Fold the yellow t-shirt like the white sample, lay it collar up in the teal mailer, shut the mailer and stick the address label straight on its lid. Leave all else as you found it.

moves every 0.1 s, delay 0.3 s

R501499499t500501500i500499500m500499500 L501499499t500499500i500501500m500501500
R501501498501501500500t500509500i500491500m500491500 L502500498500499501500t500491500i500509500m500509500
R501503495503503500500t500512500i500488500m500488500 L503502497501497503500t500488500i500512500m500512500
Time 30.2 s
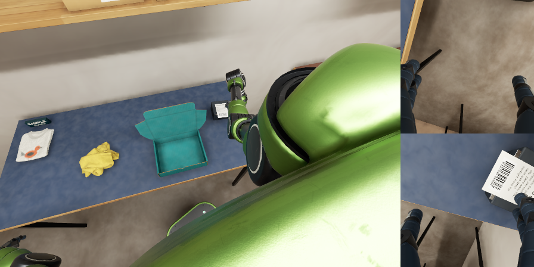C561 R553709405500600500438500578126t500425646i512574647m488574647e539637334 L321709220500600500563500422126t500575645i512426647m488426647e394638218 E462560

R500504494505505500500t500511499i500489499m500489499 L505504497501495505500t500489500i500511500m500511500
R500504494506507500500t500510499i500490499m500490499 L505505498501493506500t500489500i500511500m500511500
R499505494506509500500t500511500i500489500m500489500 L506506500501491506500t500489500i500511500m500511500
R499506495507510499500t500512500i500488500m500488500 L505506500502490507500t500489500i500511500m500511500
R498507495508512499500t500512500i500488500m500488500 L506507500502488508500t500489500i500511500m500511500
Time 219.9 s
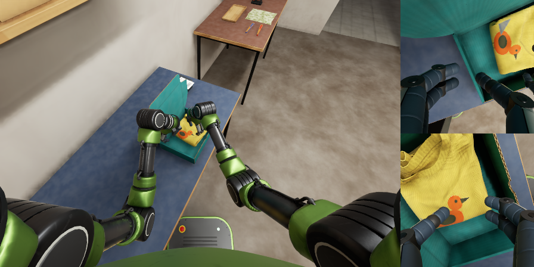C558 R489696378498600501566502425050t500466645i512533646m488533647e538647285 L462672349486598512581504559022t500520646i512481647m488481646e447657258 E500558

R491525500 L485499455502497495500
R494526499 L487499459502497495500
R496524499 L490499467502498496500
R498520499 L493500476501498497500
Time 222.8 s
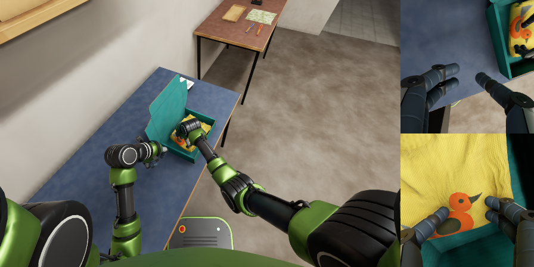C558 R476713367500600500567500426050t500466646i512533646m488533646e533648281 L452671321498599516576491564022t500520646i512481647m488481646e447656223 E500558

hold
Rt500500501
hold
hold
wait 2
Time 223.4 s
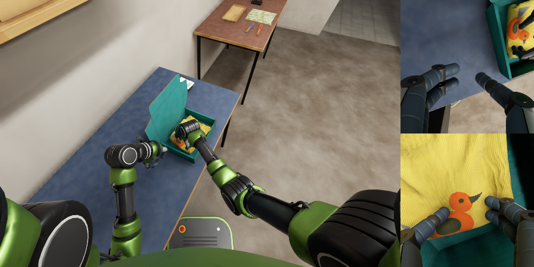C558 R475713366500600500567500426050t500466646i512533646m488533646e533648280 L452671321498599516576491564022t500520646i512481647m488481646e447656223 E500558

R502492500t500502500i500499500m500498500
R503483500t500505500i500491500m500490500
R506472500t500505500
R510465500t500506500i500496500m500495500
R520465502500499502500t500506500i500497500m500497500
R529470505501499503500t500504499i500498500m500497500
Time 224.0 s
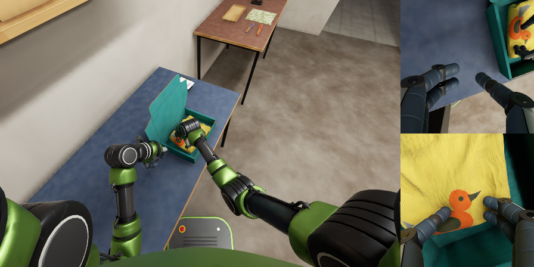C558 R476710366500600500567500426042t500469646i512528646m488528647e534648280 L452671321498599516576491564022t500520646i512481647m488481646e447656223 E500558

R536476508502498504500t500511496i500491498m500491498
R539480510502498503500t500503499i500499500m500498500
R541483510501498503500t500499501i500501501m500502501
R541484510501499502500m500504501
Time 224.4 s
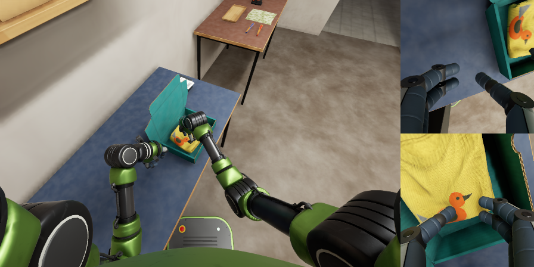C558 R483699367498600501568502427031t500475645i512524646m488523646e537650278 L452671321498599516576491564022t500520646i512481647m488481646e447656223 E500558

R541485510501499502500
R541485510501499502500
R541486510501499502500
R539487510501499502500
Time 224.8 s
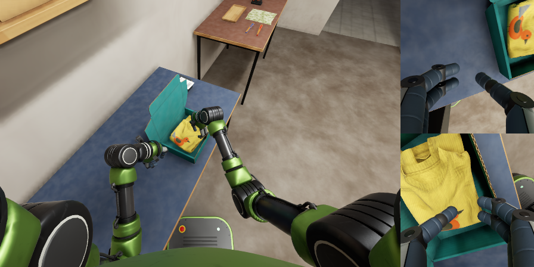C558 R498692372494600503569507428029t500477645i512523647m488523647e544651277 L452671321498599516576491564022t500520646i512481647m488481646e447656223 E500558

R533489508501499501500
R525491506501499501500
R514494503
R507497501
